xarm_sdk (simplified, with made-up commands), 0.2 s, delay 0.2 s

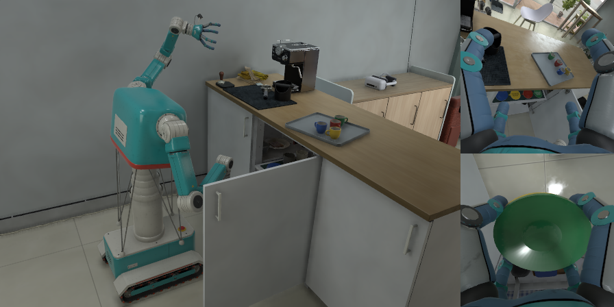R 312 -275 517, -1 0 -100, 79 61 0, 88, tips 0 -50 123, 52 0 123, 0 52 123, -48 0 123. L 491 164 1247, 84 -48 -25, 10 -31 95, 120, tips 0 67 123, 66 0 123, 0 -66 123, -67 0 123. Base. Camera -565 -1789 1618, 46 77 -43, 86 -50 3
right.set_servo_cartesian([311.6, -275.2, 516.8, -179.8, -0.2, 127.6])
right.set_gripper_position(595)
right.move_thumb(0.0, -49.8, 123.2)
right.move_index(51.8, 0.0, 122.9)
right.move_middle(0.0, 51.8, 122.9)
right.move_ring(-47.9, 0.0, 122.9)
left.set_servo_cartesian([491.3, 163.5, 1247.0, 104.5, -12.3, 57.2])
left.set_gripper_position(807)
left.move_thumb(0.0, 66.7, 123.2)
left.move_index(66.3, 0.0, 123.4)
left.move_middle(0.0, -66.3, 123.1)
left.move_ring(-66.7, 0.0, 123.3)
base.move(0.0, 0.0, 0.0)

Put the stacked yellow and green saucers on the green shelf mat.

right.set_servo_cartesian([311.6, -275.2, 517.2, -179.8, -0.2, 127.5])
right.set_gripper_position(497)
right.move_thumb(0.0, -45.7, 123.2)
right.move_index(45.9, -3.0, 123.0)
right.move_middle(-1.0, 45.8, 123.9)
right.move_ring(-39.9, -3.0, 123.0)
left.set_servo_cartesian([491.0, 163.5, 1247.1, 104.5, -12.4, 57.2])
left.set_gripper_position(808)
left.move_index(66.6, 0.0, 123.3)
left.move_middle(0.0, -66.7, 123.0)
left.move_ring(-66.3, 0.0, 123.2)
base.move(18.2, -0.7, 0.7)
